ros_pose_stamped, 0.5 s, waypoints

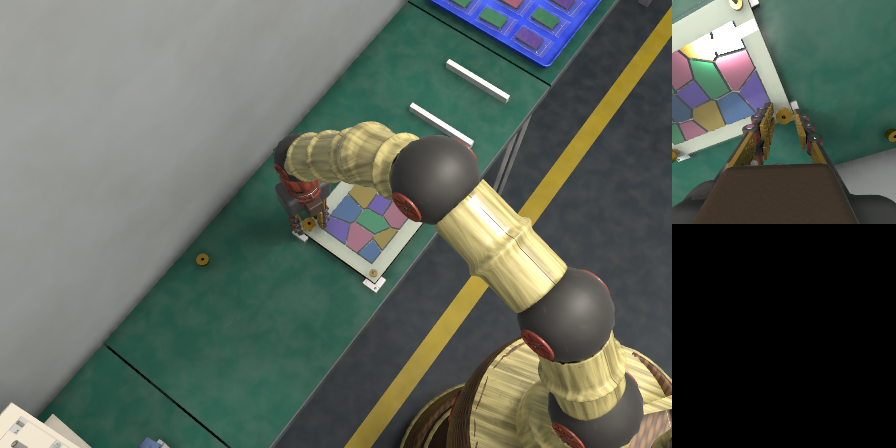R 598 -222 51, 0 0 -100, 56 83 0, 33. Base. Camera 261 308 1520, 18 -34 -92, -92 -40 -3
pose: {position: {x: 0.5983, y: -0.2219, z: 0.0505}, orientation: {x: -0.292, y: -0.957, z: 0.000, w: 0.002}}
gripper: {position: 0.0328}
base: {forward: 0.0000, left: 0.0000, turn_left: 0.000}

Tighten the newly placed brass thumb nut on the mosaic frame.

pose: {position: {x: 0.5979, y: -0.2219, z: 0.0508}, orientation: {x: -0.453, y: -0.891, z: -0.001, w: 0.002}}
gripper: {position: 0.0218}
base: {forward: -0.0001, left: 0.0001, turn_left: 0.000}
